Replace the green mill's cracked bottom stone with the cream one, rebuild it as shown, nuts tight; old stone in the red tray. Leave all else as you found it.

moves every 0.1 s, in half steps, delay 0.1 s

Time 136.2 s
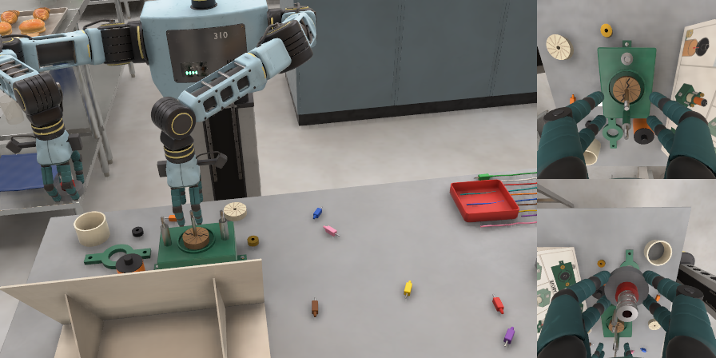C535 R383666489501600500491500600040t519472630i519529631m481528631r481472631e339616552 L446684485500600500508500400058t519537631i519463631m481463631r481537631e502614536

Ri502477493m502477493r502522493 L503576503
Ri502477493m502477492r502522493 L503566503
Ri502477493m502477492r502522493 L501548504
Ri502477493m502477493r502522494 L501528504
Ri502477493m502477493r502522493 L503510503
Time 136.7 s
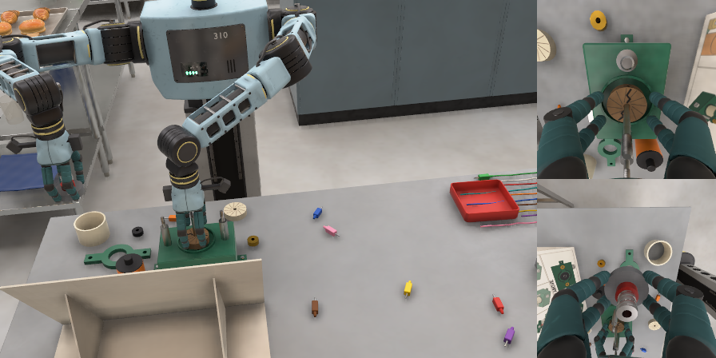C535 R383666489501600500491500600040t519472630i519529631m481528631r481472631e339616552 L446697485500600500508500400058t519537631i519463631m481463631r481537631e501621535

Ri502477493m502477493r502522493
Ri502477493m502477493r502522493
Ri502477493m502477493r502522493
Ri502477493m502477493r502522493
Ri502477493m502477493r502522493 L501502504
Ri502477493m502477493r502522493 L501506504
Ri502477493m502477493r502522493 L503508503
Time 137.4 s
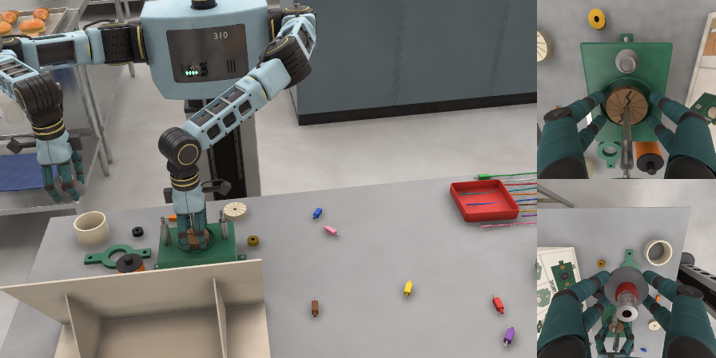C535 R383666489501600500491500600040t519472630i519529631m481528631r481472631e339616552 L446697485500600500508500400058t519537631i519463631m481463631r481537631e501621535

Ri502477493m502477493r502522493 L503508503
Ri502477493m502477493r502522493 L503498503
Ri502477493m502477493r502522493
Ri502477493m502477493r502522493
Ri502477493m502477493r502522493
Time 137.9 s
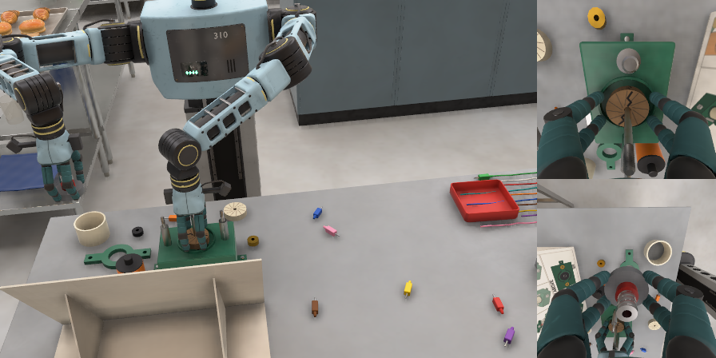C535 R383666489501600500491500600040t519472630i519529631m481528631r481472631e339616552 L446698485500600500508500400058t519537631i519463631m481463631r481537631e501622535

Ri502477493m502477493r502522493
Ri502477493m502477493r502522493
Ri502477493m502477493r502522493 Lt500496500i500504500m500504500r500496500
Ri502477493m502477493r502522493 Lt500488500i500512500m500512500r500488500
Ri502477493m502477493r502522493 Lt500488500i500512500m500512500r500488500
Ri502477493m502477493r502522493 Lt500498500i500501500m500501500r500499500
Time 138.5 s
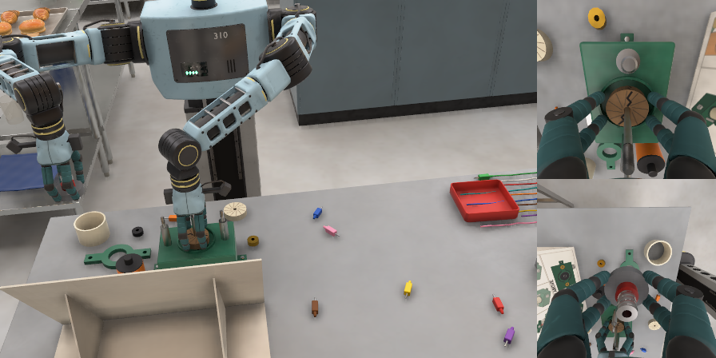C535 R383666489501600500491500600040t519472630i519529631m481528631r481472631e339616552 L446698485500600500508500400050t519533631i519466631m481466631r481533631e501622535

Ri502477493m502477493r502522493 Lt500497498i500506498m500506498r500494498
Ri502477493m502477493r502522493 Lt500490497i500516496m500516496r500484496
Ri502477493m502477493r502522493 Lt500485496i500523493m500523493r500477493
Ri502477493m502477493r502522493 L503488503i500521494r500479494
Ri502477493m502477493r502522493 L503474503
Ri502477493m502477493r502522493 L503452503
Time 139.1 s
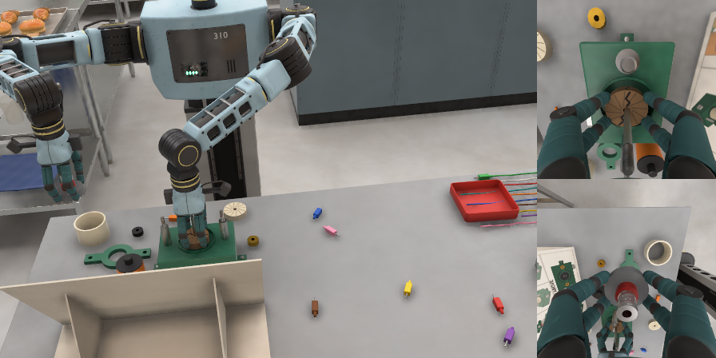C535 R383666489501600500491500600040t519472630i519529631m481528631r481472631e339616552 L446697485500600500508500400040t519529630i519472630m481472630r481528630e502621535

Ri502477493m502477493r502522493 L503436503
Ri502477492m502477492r502522493 L501426502m500520494
Ri502477492m502477492r502522493 L503424503
Ri502477493m502477493r502522493 L503424503
Ri502478493m502477493r502522493 L505426503
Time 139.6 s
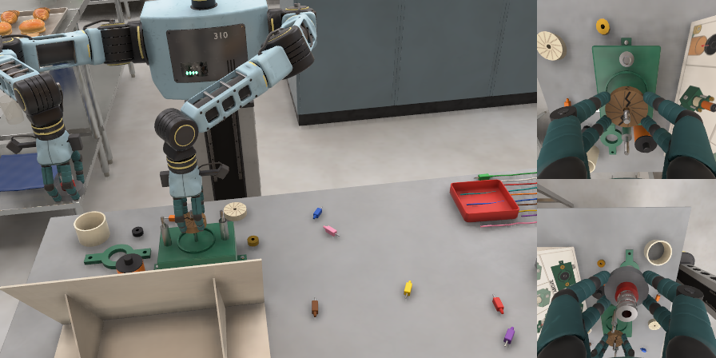C535 R383666489501600500491500600040t519472631i519528630m481528631r481472631e339616552 L446684485500600500508500400040t519529630i519472630m481472630r481528630e503613536

Ri502478493m502477493r502522493 L526440509
Ri502478493m502477493r502522493 L557458517
Ri502478493m502477493r502522493 L594478525
Ri502478493m502477493r502522493 L622490530
Ri502478493m502477493r502522493 L638498535
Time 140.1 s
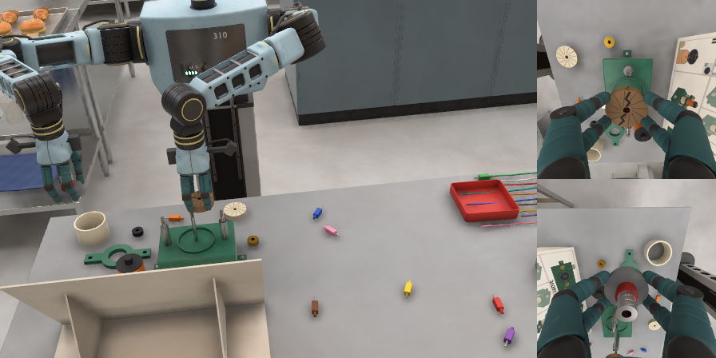C535 R383666489501600500491500600040t519472631i519528630m481528631r481472631e339616552 L454674487500600499508499400040t519529630i519472630m481472630r481528630e512607537

Ri502478493m502477493r502522493 L642502537
Ri503478493m503477493r503522493 L643506539e616488543
Ri503478493m503477493r503522493 L642508537
Ri503478493m503477493r503522493 L642510537
Ri503478493m503477493r503522493 L643512539
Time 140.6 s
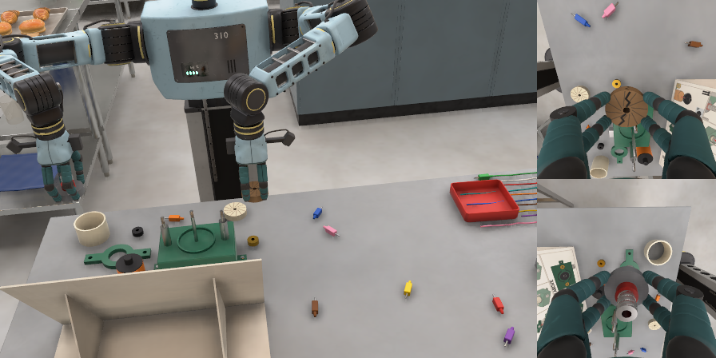C535 R383666489501600500491500600040t519472631i519528630m481528631r481472631e339616553 L484674494500600499508499400040t519529630i519472630m481472630r481528630e540603545

Ri503478493m503477493r503522493 L643510539
Ri503478493m503477493r503522493 L643512539
Ri503478493m503477493r503522493 L642512537e578518576
Ri503478493m503477493r503522493 L642514537
Ri503478493m503477493r503522493 L642514537
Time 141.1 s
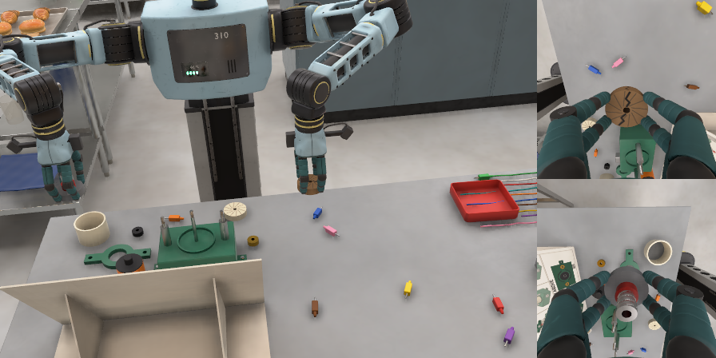C535 R383666489501600500491500600040t519472631i519528630m481528631r481472631e339616552 L517677502499600499508499400040t519529630i519472630m481472630r481528630e565607564

Ri503478493m503478493r503522493 L642514537
Ri503478493m503478493r503522493 L642514537e550548578
Ri503478493m503477493r503522493 L642514537
Ri503478493m503477493r503522493 L642514537
Ri503478493m503477493r503522493 L640514538
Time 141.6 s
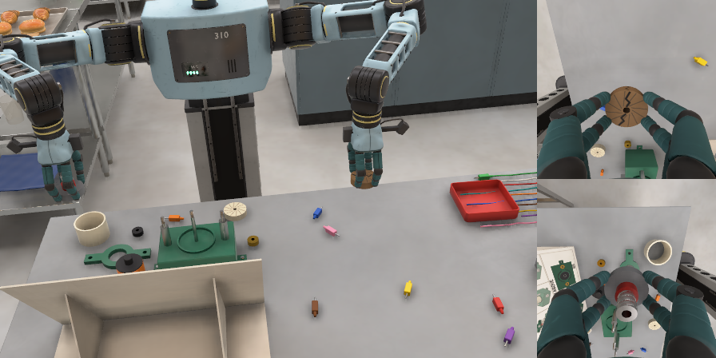C535 R383666489501600500491500600040t519472631i519528630m481528631r481472631e339616552 L545679508499600499508499400040t519529630i519472630m481472630r481528630e574615579

Ri503478493m503478493r503522493 L640516538
Ri503478493m503478493r503522493 L640516538
Ri503478493m503477493r503522493 L642516537
Ri503478493m503477493r503522493 L642514537
Ri503478493m503477493r503522493 L642514537
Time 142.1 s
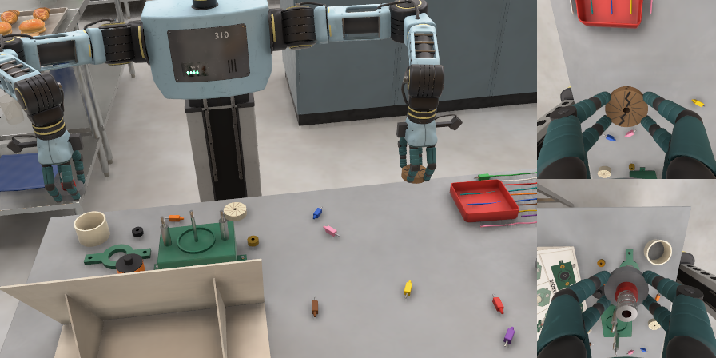C535 R383666489500600500491500600040t519472631i519528630m481528631r481472631e339616552 L575683515499600500508500400040t519529630i519472630m481472630r481528630e579622592

Ri503478493m503478493r503522493 L640516538
Ri503478493m503478493r503522493 L640516538
Ri503478493m503477493r503522493 L637514538
Ri503478493m503477493r503522493 L625512533
Ri503478493m503477493r503522493 L606510528
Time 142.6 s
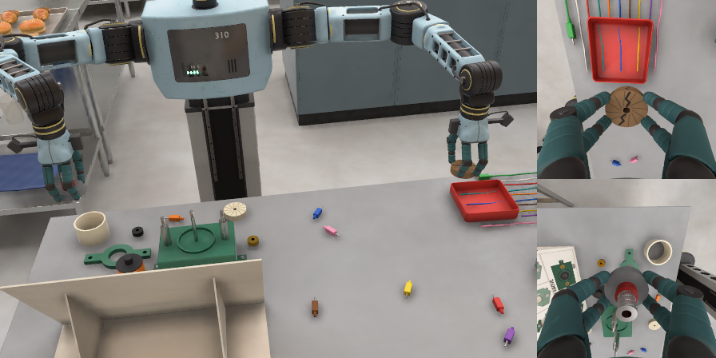C535 R383666489500600500491500600040t519472631i519528630m481528631r481472631e339616552 L605686522498600500508500400040t519529630i519472630m481472630r481528630e579624594

Ri503478493m503478493r503522493 L572506520
Ri503478493m503478493r503522493 L540502513
Ri503478493m503477493r503522493
Ri503478493m503477493r503522493
Ri503478493m503478493r503522493 L500498503
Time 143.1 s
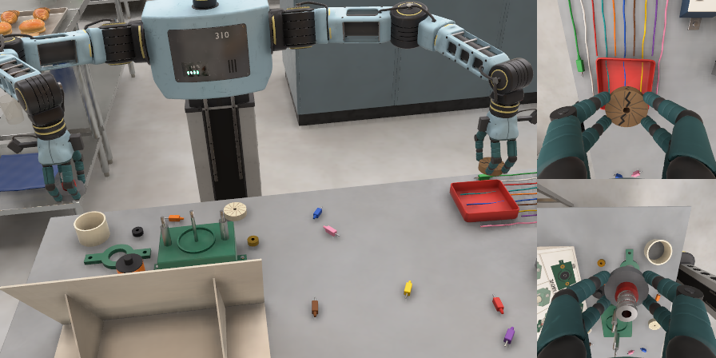C535 R383666489500600500491500600040t519472631i519528630m481528631r481472631e339616552 L621688526499600500508500400040t519529630i519472630m481472630r481528630e579624590

Ri503478493m503478493r503522493
Ri503478493m503477493r503522493
Ri503478493m503477493r503522493
Ri503478493m503478493r503522493
Ri503478493m503478493r503522493 L497496503
Ri503478493m503478493r503522493 L494496502
Ri503478493m503477493r503522493 Lt499487497i501520494m501520494r501480494
Ri503478493m503477493r503522493 Li501520494m501520494r501480494
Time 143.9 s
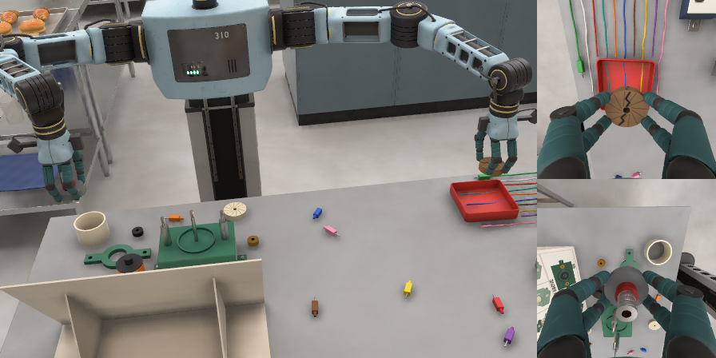C535 R383666489500600500491500600040t519472631i519528630m481528631r481472631e339616552 L620688526500600500508500400040t519529630i519472630m481472630r481528630e579624590

Ri503478493m503478493r503522493 Li501520494m501520494r501480494
Ri503478493m503478493r503522493 L497498503i501520494m501521494r501480494
Ri503478493m503478493r503522493 Li501520494m501521494r501480494
Ri503478493m503477493r503522493 L497502503i501520494m501520494r501480494
Ri503478493m503477493r503522493 L497520505i501520494m501520494r501480494
Ri503478493m504478493r504522493 L495546507i501520494m501521494r501480494
Ri504478493m504478493r504522493 L494580508i501520494m501521494r501480494
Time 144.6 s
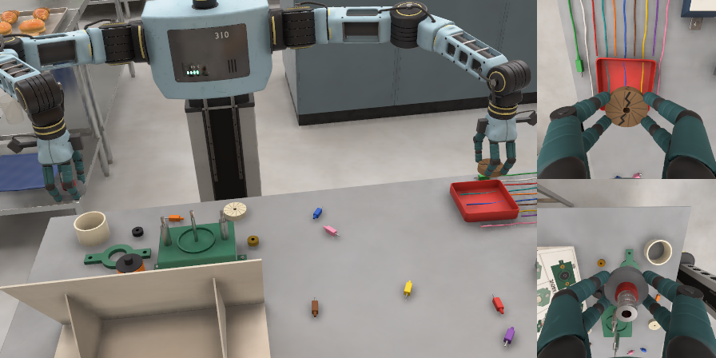C535 R383666489500600500491500600040t519472631i519528630m481528631r481472631e339616552 L620691526500600500508500400041t519529630i519472630m481471630r481528630e579625590

Ri504478493m504478493r504522493 L494604508i501520494m501521494r501480494
Ri504478493m504477493r504522493 L495606507i501520494m501520494r501480494
Ri504478493m504477493r504522493 L497592505i501520494m501520494r501480494
Ri504478493m504478493r504522493 L498564504i501520494m501521494r501480494
Ri504478493m504478493r504522493 L500540503i501520494m501521494r501480494
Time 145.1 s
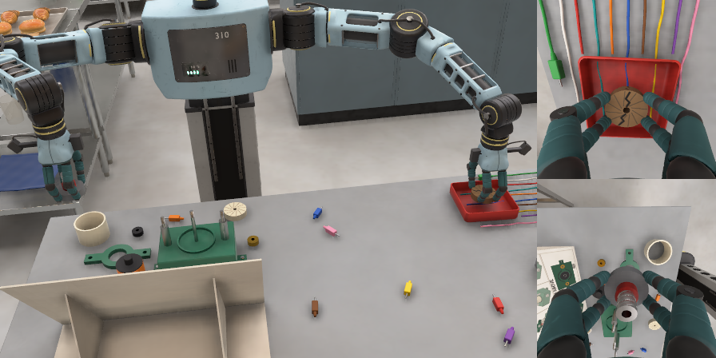C535 R383666489500600500491500600040t519472631i519528630m481528631r481472631e339616552 L619711527500600500508500400041t519529630i519472630m481471630r481528630e578629586

Ri504478493m504478493r504522493 L498518501i501520494m501521494r501480494
Ri504478493m504478493r504522493 Li501520494m501520494r501480494
Ri504478493m504478493r504522493 Li501520494m501520494r501480494
Ri504478493m504478493r504522493 Li501520494m501520494r501480494
Ri504478493m504478493r504522493 Li501520494m501521494r501480494
Ri504478493m504478493r504522493 L498500501t500491498i501514496m501515496r501486496
Ri504478493m504478493r504522493 Lt500497499i500504499m500504499r500496499
Ri504478493m504478493r504522493 L498498501t500501500i500499500m500499500r500501500
Ri504478493m504478493r504522493 Lt500503500i500497500m500497500r500503500
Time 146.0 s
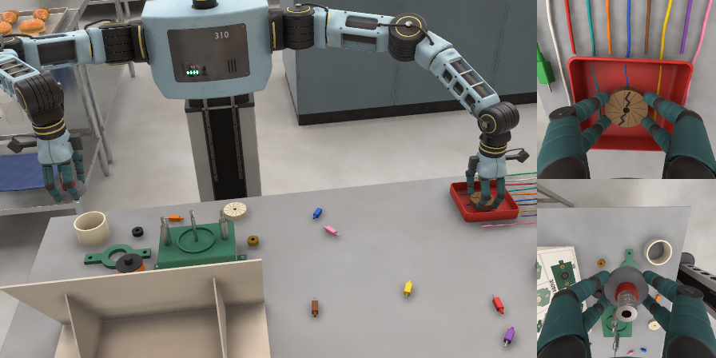C535 R383666489500600500491500600040t519472631i519528630m481528631r481472631e339616552 L619715527500600500508500400042t519529630i519471630m481470630r481529630e577630584

Ri504478493m504478493r504522493 Lt500505500i500495500m500495500r500506500
Ri504478493m504478493r504522493 Lt500508500i500492500m500492500r500509500
Ri504478493m504478493r504522493 Lt500506501
Ri504478493m504478493r504522493 Lm500496501r500504501
Ri504478493m504478493r504522493
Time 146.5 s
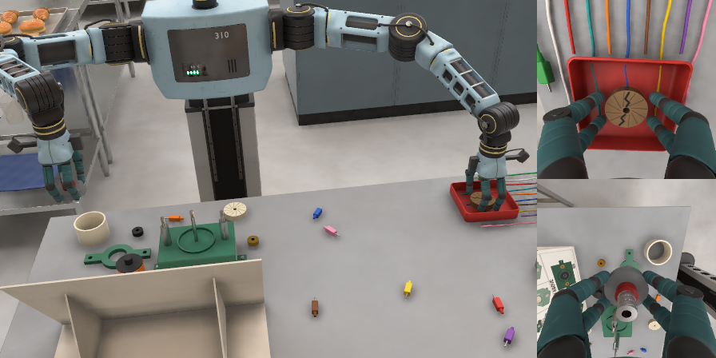C535 R383666489500600500491500600040t519472631i519528630m481528631r481472631e339616552 L619715527500600500508500400059t519538631i519463631m481463631r481537630e577630584

Ri504478493m504478493r504522493
Ri504478493m504478493r504522493 Li500500501
Ri504478493m504478493r504522493
Ri504478493m504478493r504522493 L497494503
Ri504478493m504478493r504522493 L497482503
Ri504478493m504478493r504522493 L491468502
Ri504478493m504478493r504522493 L463454503
Ri504478493m504478493r504522493 L428450501
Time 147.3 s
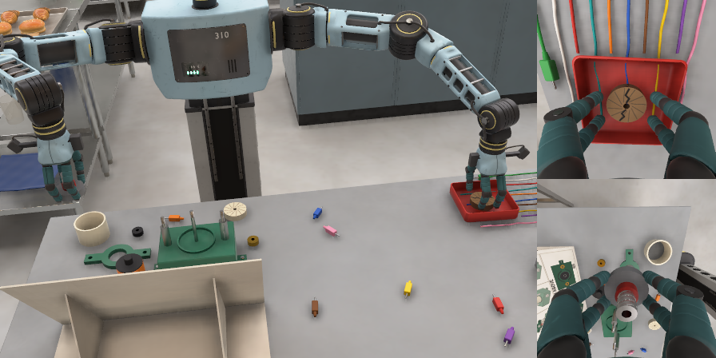C535 R383666489500600500491500600040t519472631i519528630m481528631r481472631e339616552 L619712527500600500508500400060t519538631i519462631m481462631r481538631e578630586

Ri504478493m504478493r504522493 L392454497
Ri504478493m504478493r504522493 L372464491
Ri504478493m504478493r504522493 L358474484
Ri504478493m504478493r504522493 L354482480
Ri504478493m504478493r504522493 L353488475
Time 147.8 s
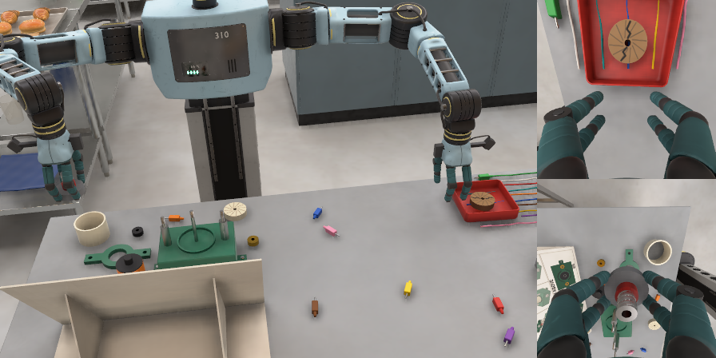C535 R383666489500600500491500600040t519472631i519528630m481528631r481472631e339616552 L594704525501600499508499400060t519538631i519462631m481462631r481538631e580628598

Ri504478493m504478493r504522493 L355492474
Ri504478493m504478493r504522493 L355496474
Ri504478493m504478493r504522493e502502499 L354496477e493484448
Ri504478493m504478493r504522493 L353498481
Ri504478493m504478493r504522493 L352498487
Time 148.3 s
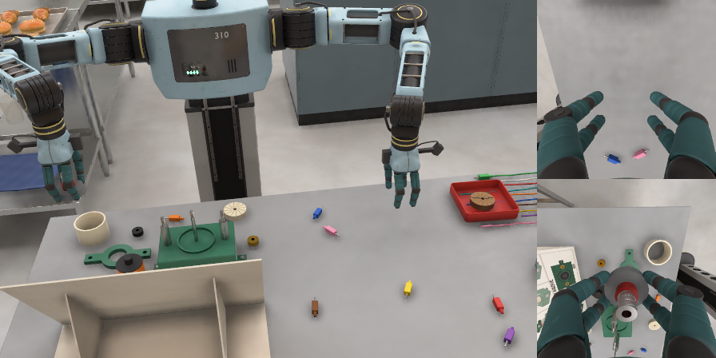C535 R383666489500600500491500600040t519472631i519528630m481528631r481472631e339617552 L560702519501600500508499400060t519538631i519462631m481462631r481538631e579626591

Ri504478493m504478493r504522493 L350500493
Ri504478493m504478493r504522493 L351500501
Ri504478493m504478493r504522493 L352500508
Ri504478493m504478493r505522493 L353502512e466486416
Ri505478493m505478493r505522493 L354502519e459486414
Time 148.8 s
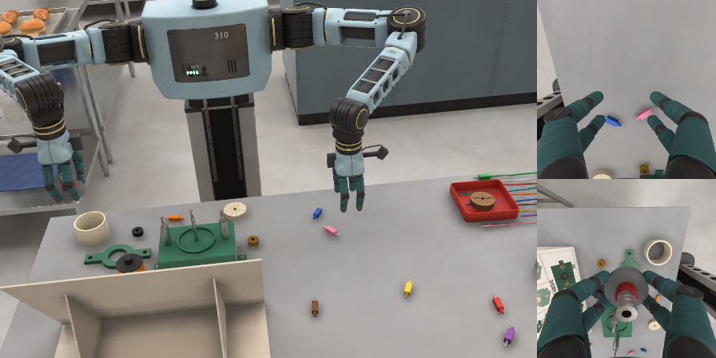C535 R383666489500600500491500600040t519472631i519528630m481528631r481472631e339617552 L532702519501600500508500400060t519538631i519462631m481462631r481538631e576624579

Ri505478493m505478493r505522493 L353504525e451486411
Ri505478493m505478493r505522493 L354504532
Ri505478493m505478493r505522493 L354504535
Ri505478493m505478493r505522493 L355504536
Ri505478493m505478493r505522493 L355506536
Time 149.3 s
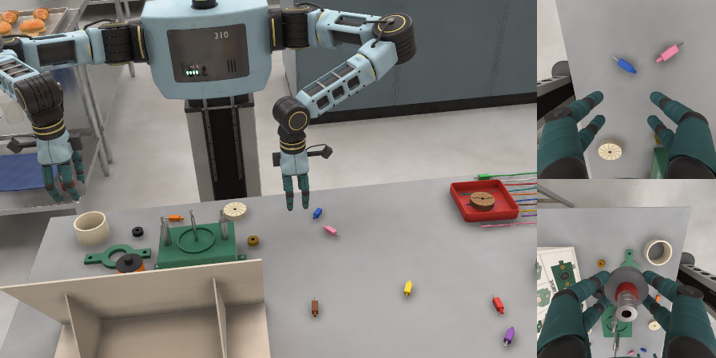C535 R383666489500600500491500600040t519472631i519528630m481528631r481472631e339617552 L500703524501600499508499400060t519538631i519462631m481462631r481538631e565621560

Ri505478493m505478493r505522493 L354506532e399508412
Ri505478493m505478493r505522493 L357506527e390510420
Ri505478493m505478493r505522493 L372506519e395512435
Ri505478493m505478493r505522493 L397504514e413512453
Ri505478493m505478493r505522493 L434502509e443508473
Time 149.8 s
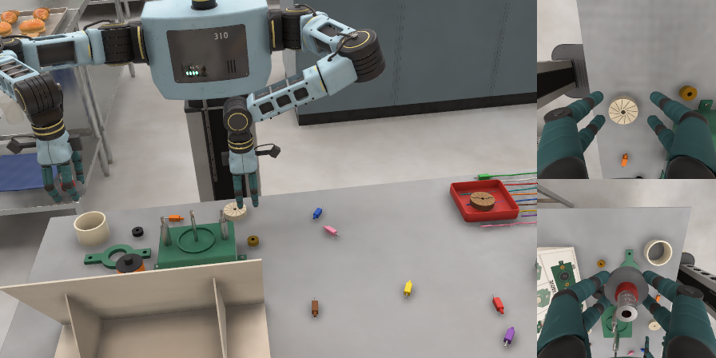C535 R383666489500600500491500600040t519472631i519528630m481528631r481472631e339617552 L469704529501600500508500400060t519538631i519462631m481462631r481538631e540623540

Ri505478493m505478493r505522493 L468502506
Ri505478493m505478493r505522493 L490500503
Ri505478493m505478493r505522493
Ri505478493m505478493r505522493
Ri505478493m505478493r505522493
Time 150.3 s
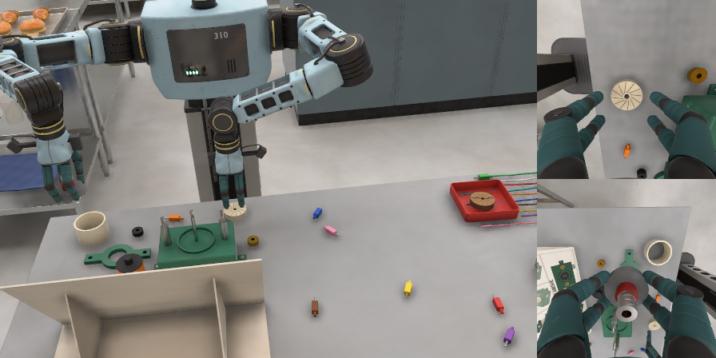C535 R383666489500600500491500600040t519472631i519528630m481528631r481472631e339617552 L465704530500600500508500400060t519538631i519462631m481462631r481538631e536624539

Ri505478493m505478493r505522493
Ri505478493m505478493r505522493
Ri505478493m505478493r505522493
Ri505478493m505478493r505522493 L504500502
Ri505478493m505478493r505522493
Ri505478493m505478493r505522493 L504500502
Ri505478493m505478493r505522493
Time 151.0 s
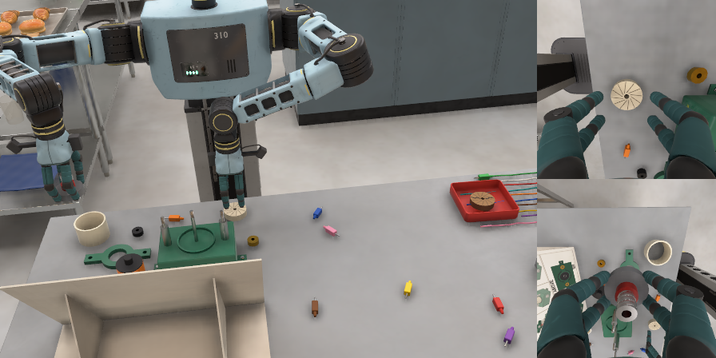C535 R383666489501600500491500600040t519472631i519528630m481528631r481472631e339617552 L465705530500600500508500400060t519538631i519462631m481462631r481538631e536624539

Ri505478493m505478493r505522493
Ri505478493m505478493r505522493
Ri505478493m505478493r505522493
Ri505478493m505478493r505522493 L501506502
Ri505478493m505478493r505522493 L501520502
Ri505478493m505478493r505522493 L500536503
Ri505478493m505478493r505522493 L501552504
Ri505478493m505478493r505522493 L501552504
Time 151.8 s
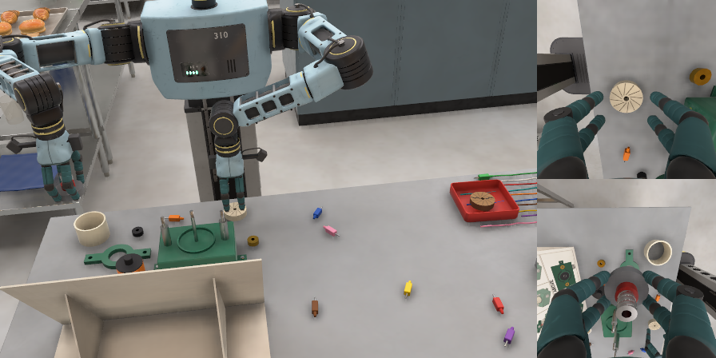C535 R383666489501600500491500600040t519472631i519528630m481528631r481472631e339617552 L465708530500600500508500400060t519538631i519462631m481462631r481538631e536625539

Ri505478493m505478493r505522493 L500542503
Ri505478493m505478493r505522493 L501524502
Ri505478493m505478493r505522493 L501512502
Ri505478493m505478493r505522493
Ri505478493m505478493r505522493
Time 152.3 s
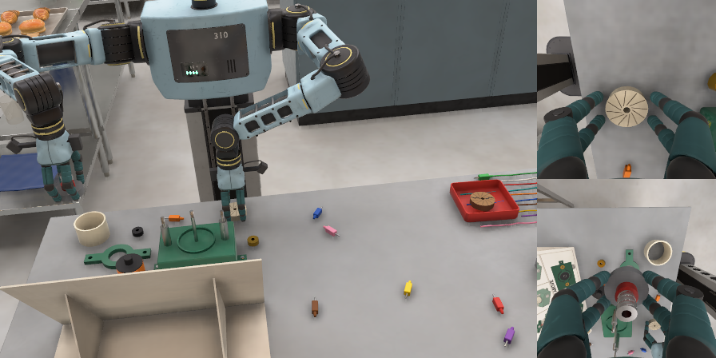C535 R383666489501600500491500600040t519472631i519528630m481528631r481472631e339617552 L465716530500600500508500400060t519538631i519462631m481462631r481538631e534630538

Ri505478493m505478493r505522493
Ri505478493m505478493r505522493
Ri505478493m505478493r505522493 Lt500488500i500512500m500512500r500488500
Ri505478493m505478493r505522493
Ri505478493m505478493r505522493 Lt500488500i500512500m500512500r500488500
Ri505478493m505478493r505522493 Lt500499499i500504499m500504499r500497499
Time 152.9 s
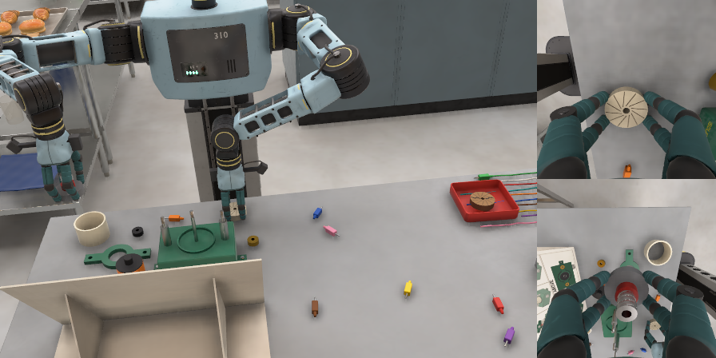C535 R383666489501600500491500600040t519472631i519528630m481528631r481472631e339617552 L464716530500600500508500400043t519529631i519470632m481470632r481530632e534630538

Ri506478493m506478493r506522493 Lt500493497i500513496m500513496r500488496
Ri506478493m506478493r506522493 Lt500487496i500522493m500523493r500479493
Ri506478493m506478493r506522493 L503490503t499485496i500522493m500523493r500477493
Ri506478493m506478493r506522493 L503478503
Ri506478493m506478493r506522493 L500450497m500522493
Ri506478493m506478493r506522493 L498418491
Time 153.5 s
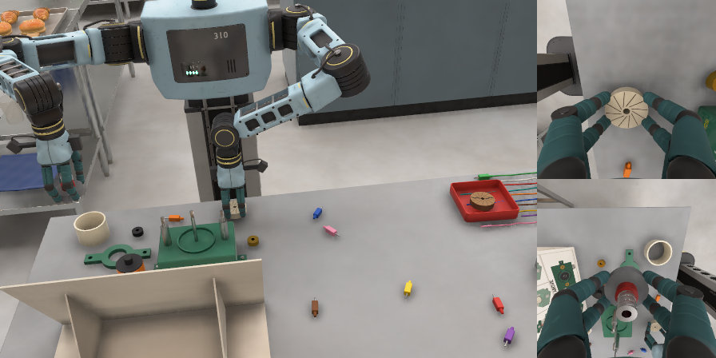C535 R383666489501600500491500600040t519472631i519528630m481528631r481472631e339617552 L465714530500600500508500400040t519528630i519472631m481471631r481528631e535629538

Ri506478493m506478493r506522493 L492392478
Ri506478493m506478493r506522493 L483382459
Ri506478493m506478493r506522493 L475384437
Ri506478493m506478493r506522493 L468392419
Ri506478493m506478493r506522493 L462404406
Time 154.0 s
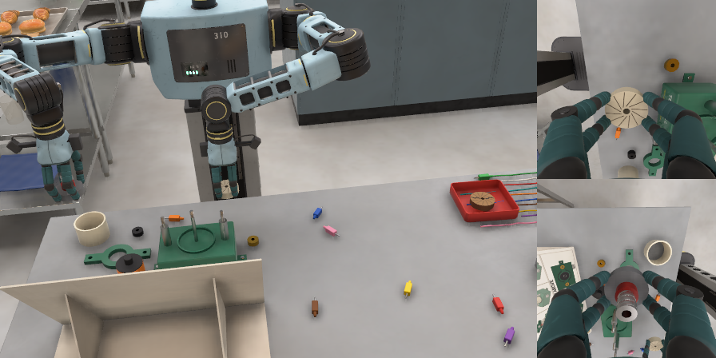C535 R383666489500600500491500600040t519472631i519528630m481528631r481472631e339617552 L460689519500600500508500400040t519528630i519472631m481471631r481528631e533618538

Ri506478493m506478493r506522493 L459418396
Ri506478493m506478493r506522493 L456432390
Ri506478493m506478493r506522493 L454442384
Ri506478493m506478493r506522493 L455458389
Ri506478493m506478493r506522493 L461474402
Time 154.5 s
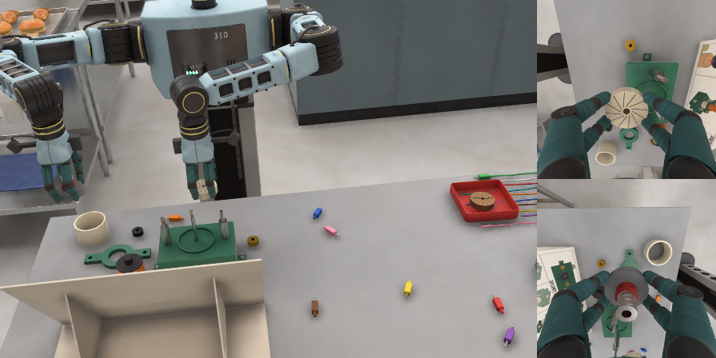C535 R383666489500600500491500600040t519472631i519528630m481528631r481472631e339617552 L451675497500600501508501400040t519528630i519472631m481471631r481528631e520616536

Ri506478493m506478493r506522493 L473490428
Ri506478493m506478493r506522492 L486498459
Ri506478493m506478493r506522492 L497502484
Ri506478493m506478493r506522493
Ri506478493m506478493r506522493
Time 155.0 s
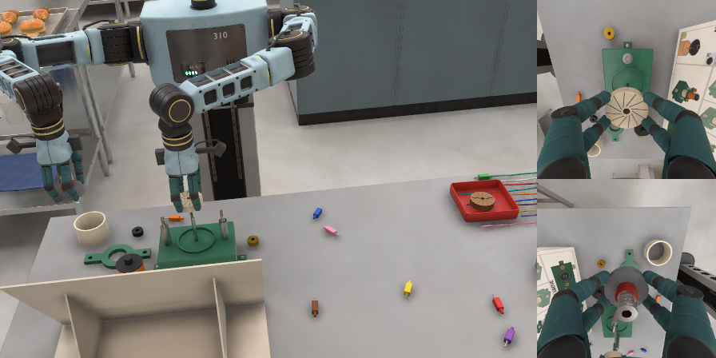C535 R383666489500600500491500600040t519472631i519528630m481528631r481472631e339617552 L446673485500600500508500400040t519528630i519472631m481471631r481528631e505617535

Ri506478493m506478493r506522493
Ri506478493m506478493r506522493
Ri506478493m506478493r506522493
Ri506478493m506478493r506522493 L503506503
Ri506478493m506478493r506522493 L503518503
Ri506478493m506478493r506522493 L503528503
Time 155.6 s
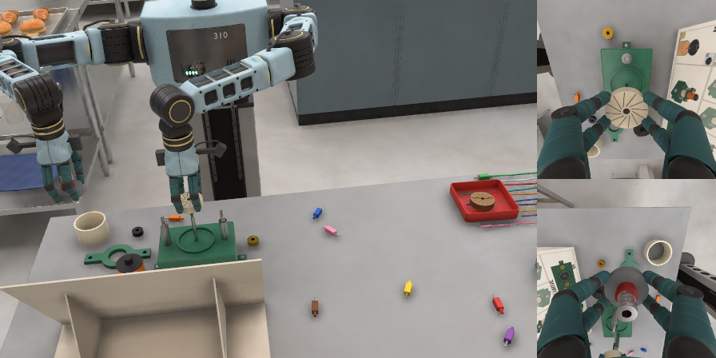C535 R383666489501600500491500600040t519472631i519528630m481528631r481472631e339617552 L446675485500600500508500400040t519528630i519472631m481471631r481528631e505618535

Ri506478493m506478493r506522493 L503528503
Ri506478493m506478493r506522493 L503534503
Ri506478493m506478493r506522493 L503544503
Ri506478493m506478493r506522493 L503554503
Ri506478493m506478493r506522493 L503562503
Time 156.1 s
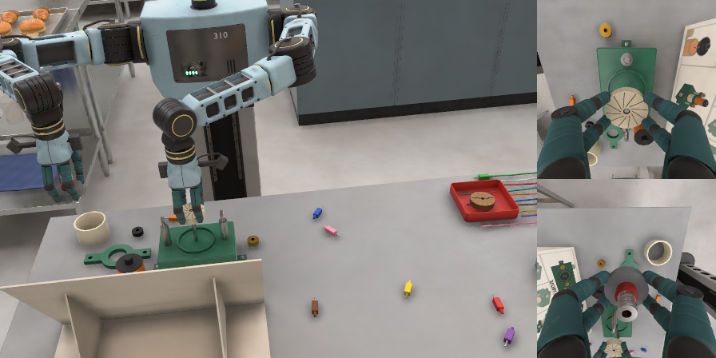C535 R383666489501600500491500600040t519472631i519528630m481528631r481472631e339617552 L447684485500600500508500400040t519528630i519472631m481471631r481528631e505622535

Ri506478493m506478493r506522493 L503564503
Ri506478493m506478493r506522493 L501566504
Ri506478493m506478493r506522493 L503558503
Ri506478493m506478493r506522493 L503544503
Ri506478493m506478493r506522493 L503526503
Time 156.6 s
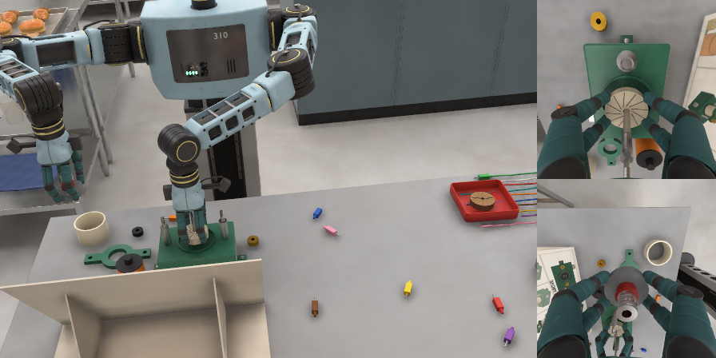C535 R383666489501600500491500600040t519472631i519528630m481528631r481472631e339617552 L447697485500600500508500400040t519528630i519472631m481471631r481528631e504629535

Ri506478493m506478493r506522493
Ri506478493m506478493r506522493
Rt499515496i506478493m506478493r506522493
Ri506478493m506478493r506522493
Ri506478493m506478493r506522493
R505498503i506478493m506478493r506522493 L501500504t500493498i500511497m500511497r500489497
R513498502i506478493m506478493r506522493 Lt500501500i500499500m500499500r500499500
R524500501i506478493m506478493r506522493 Lt500502500i500498500m500498500r500502500
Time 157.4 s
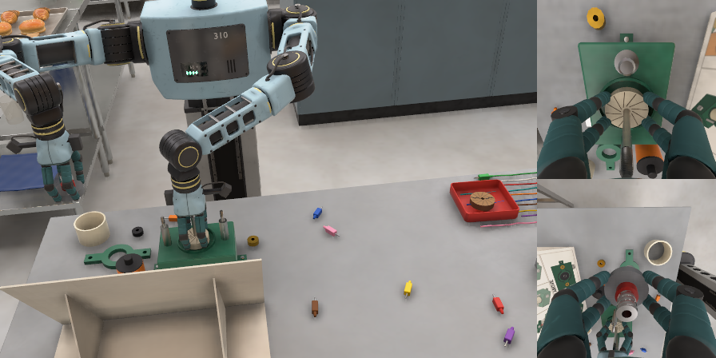C535 R383666489501600500491500600040t519472630i519528630m481528631r481472631e339617552 L447699485500600500508500400040t519529630i519472631m481472631r481528631e504629535

R534502500i506478493m506478493r506522493 Lt500504500i500496500m500495500r500504500
R547504500i506478493m506478493r506522493 L503492503t500505500i500495500m500494500r500505500
R555504500i506478493m506478493r506522493 L503478503
R564506498i506478493m506478493r506522493 L511452507i500494500m500494500
R570506499i506478493m506478493r506522493 L530420514i500496500m500497500r500502500
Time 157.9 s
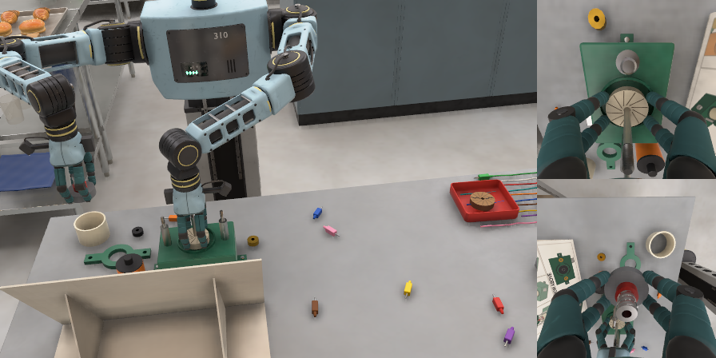C535 R392667489500600500491500600040t519472630i519528630m481528631r481472631e344616547 L447697485500600500508500400050t519534630i519468631m481467630r481533631e505628534

R575506499i506478493m506478493r506522493 L559406523e572440502
R578506499i506478493m506478493r506522493 L589406534t500500501
R578506499i506478493m506478493r506522493 L612418542t500501501m500500501
R578508499i506478493m506478493r506522493 L622430548503500500500
R575508499i506478493m506478493r506522493e548496467 L629440550
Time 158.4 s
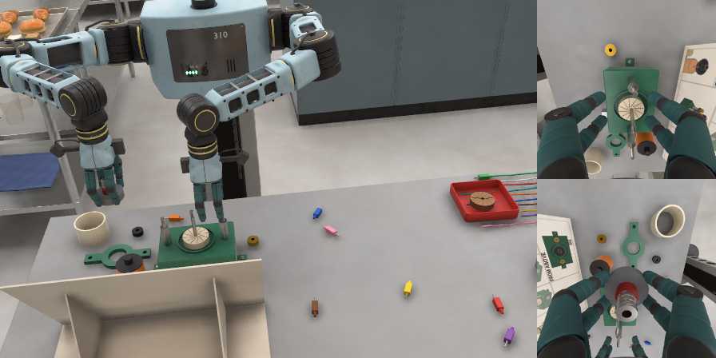C535 R408669488500600500491500600040t519472630i519528630m481528631r481472631e353615539 L462678491500600499508499400054t519535631i519465631m481465631r481534631e528615537

R574508498i506478493m506478493r506522493e554490467 L633448552
R575508499i506478493m506478493r506522493e555494469 L635454554
R575506499i506478493m506478493r506522493 L638460554
R575506499i506478493m506478493r506522493 L638464554
R574506498i506478493m507478493r506522493 L638468554
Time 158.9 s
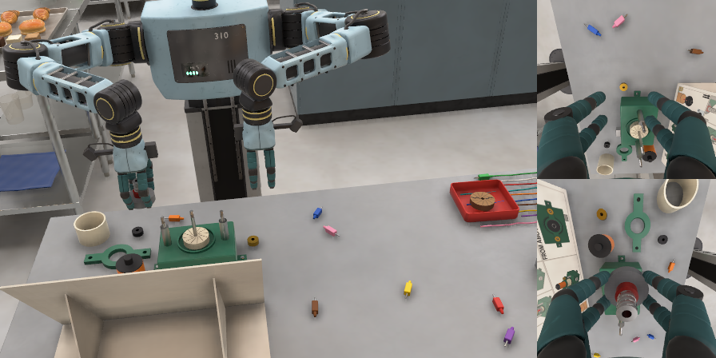C535 R424671487500600500491500600040t519472630i519528630m481528631r481472631e364614532 L491668501499600499508499400054t519535631i519465631m481465631r481534631e554612551

R574508498i506478493m507478493r507522493 L638472554
R572508499i506478493m507478493r507522493 L638476554
R568508500i506478493m507478493r507522493 L638478554e569514599
R558506500i507478493m507478493r507522493 L638482554e559518600
R545504501i507478493m507478493r507522493 L629486550e548520596
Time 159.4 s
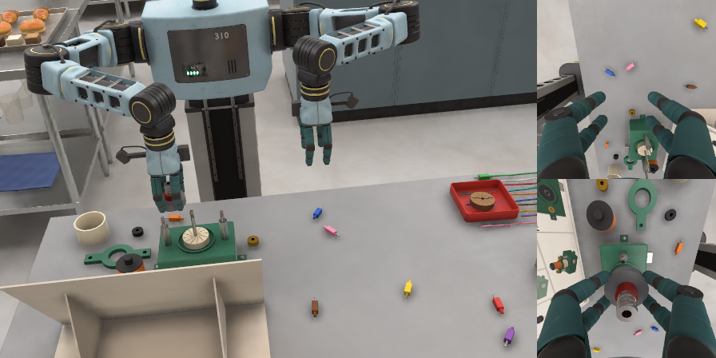C535 R439673486500600501491499600040t519472630i519528630m481528631r481472631e375615528 L518663511499600499508499400054t519535631i519465631m481465631r481534631e569614569

R534502500i507478493m507478493r507522493 L611494545
R521502500i507478493m507478493r507522493 L581500534
R511500501i507478493m507478493r507522493 L547502521
R503500500i507478493m507478493r507522493
Ri507478493m507478493r507522493
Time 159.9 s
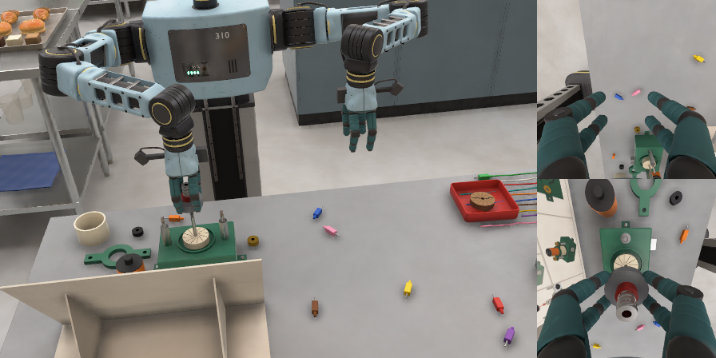C535 R447674485500600500491500600040t519472630i519528630m481528631r481472631e382615527 L540662519499600500508500400054t519535631i519465631m481465631r481534631e577619585

Ri507478493m507478493r507522493
Ri507478493m507477493r507522493
Ri507478493m507477493r507522493
Ri507478493m507478493r507522493
Ri507478493m507478493r507522493
Ri507478493m507478493r507522493
Ri507478493m507477493r507522493 L494498502
Ri507478493m507477493r507522493
